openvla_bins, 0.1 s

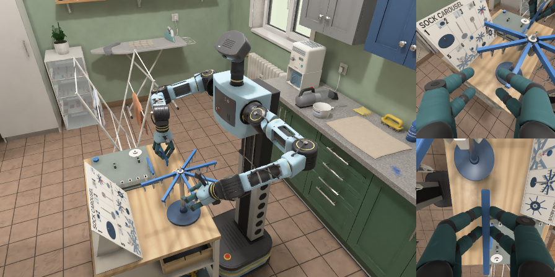R -210 76 1435, -1 86 50, -92 19 -35, 5, tips 19 -10 130, 19 11 131, -19 11 130, -19 -11 130. L -63 222 1128, -64 30 71, 54 -49 69, 34, tips 18 25 131, 19 -25 131, -19 -25 131, -19 25 131. Base. Camera 1155, -1 -82 -57

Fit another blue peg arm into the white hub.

139 127 115 127 129 122 0 128 128 128 128 128 128 128 128 128 128 128 128 128 128 128 128 128 128 79 128 128 128 128 128 128 128 128 128 128 128 128 128 128 128
